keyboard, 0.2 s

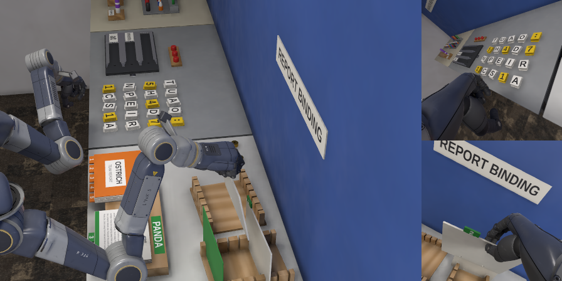R 37 952 1208, 26 92 31, 93 -32 18, 0, tips 15 40 124, 23 53 125, 7 54 125, -10 43 56, -22 42 51. L -453 1137 1808, 0 100 0, -45 0 -89, 17, tips 17 -24 106, 17 -70 107, 6 -44 74, -10 -40 66, -22 -40 59. Base. Camera 2135, 0 58 81, 100 0 0

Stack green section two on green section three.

R> a48 r6 w17 i2 e1 l7
